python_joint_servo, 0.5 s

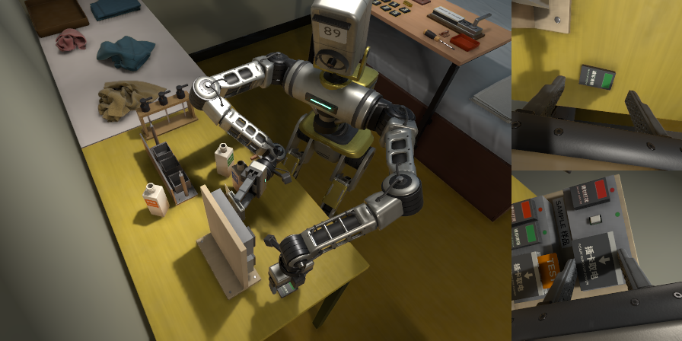R joints 99 16 -118 118 -3 -92 -153, 517 -3 207, 99 15 0, 0 0 100, 57. L joints 101 28 -119 65 110 -74 -82, 564 212 62, 0 0 -100, -91 40 0, 86. Torso joints 328. Base. Camera 877 345 995, -48 -38 -79, -62 78 0
right.servo_j([1.734, 0.285, -2.068, 2.062, -0.057, -1.603, -2.668])
right.gripper.move(0.057)
left.servo_j([1.768, 0.481, -2.071, 1.139, 1.912, -1.284, -1.424])
left.gripper.move(0.086)
torso.move(0.328)
base.move(0.000, 0.000, 0.000)

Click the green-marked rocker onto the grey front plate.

right.servo_j([1.736, 0.292, -2.070, 2.049, -0.057, -1.584, -2.667])
right.gripper.move(0.047)
left.servo_j([1.762, 0.484, -2.071, 1.140, 1.909, -1.278, -1.423])
